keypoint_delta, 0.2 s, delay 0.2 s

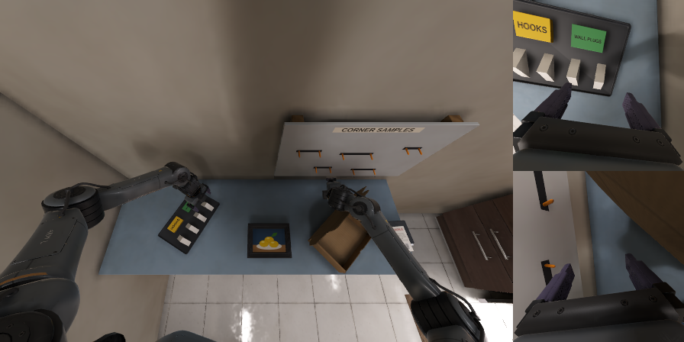R 338 787 297, 23 86 46, 9 45 -89, 94. L -275 893 286, 0 100 0, 48 0 88, 94. Base. Head 15 63. Camera 1007, 0 89 45, 100 0 0

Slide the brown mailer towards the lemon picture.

R629517422421560441520491453 L500500500 B500500500 E501500
